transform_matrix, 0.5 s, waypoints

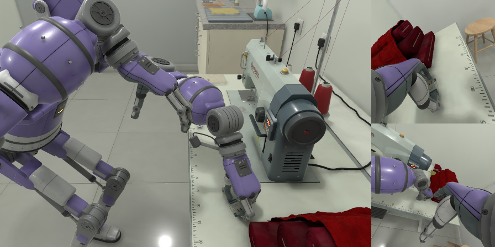R 480 -206 241, 0 0 -100, 100 0 0, 96, tips 15 -12 123, 21 106 124, 4 106 125, -13 107 122. L 662 -203 2, 0 0 -100, -64 77 0, 25, tips 16 -20 106, 16 -74 107, 6 -44 65, -10 -42 57. Camera 656 -669 541, -21 81 -54, 97 25 0
right matrix: 0.000 1.000 0.001 0.480 1.000 0.000 0.000 -0.206 0.000 0.001 -1.000 0.241; gripper: 0.096; thumb: 0.015 -0.012 0.123; index: 0.021 0.106 0.124; middle: 0.004 0.106 0.125; ring: -0.013 0.107 0.122
left matrix: -0.769 -0.640 -0.003 0.662 -0.640 0.769 0.000 -0.203 0.002 0.002 -1.000 0.002; gripper: 0.025; thumb: 0.016 -0.020 0.106; index: 0.016 -0.074 0.107; middle: 0.006 -0.044 0.065; ring: -0.010 -0.042 0.057

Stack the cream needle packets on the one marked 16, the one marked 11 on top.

left matrix: -0.769 -0.639 0.001 0.663 -0.639 0.769 -0.001 -0.203 -0.001 -0.001 -1.000 -0.001; gripper: 0.010; thumb: 0.016 -0.022 0.106; index: 0.017 -0.071 0.106; middle: 0.006 -0.045 0.065
